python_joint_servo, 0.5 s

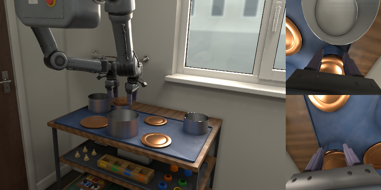R joints 18 -5 -22 64 -20 -77 -52, 497 -41 105, 6 6 -100, -100 -6 -7, 57. L joints 11 -7 -16 72 14 -79 -82, 489 97 106, 7 -4 -100, 100 7 7, 57. Torso joints 703. Base. Camera -704 -762 576, 84 45 -29, 48 -88 3
right.servo_j([0.311, -0.079, -0.386, 1.116, -0.341, -1.337, -0.902])
right.gripper.move(0.057)
left.servo_j([0.188, -0.118, -0.287, 1.258, 0.239, -1.386, -1.434])
left.gripper.move(0.057)
torso.move(0.703)
base.move(0.000, 0.000, 0.000)

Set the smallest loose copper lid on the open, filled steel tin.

right.servo_j([0.315, -0.077, -0.407, 1.088, -0.334, -1.280, -0.914])
right.gripper.move(0.056)
left.servo_j([0.180, -0.134, -0.269, 1.241, 0.225, -1.328, -1.433])
left.gripper.move(0.056)
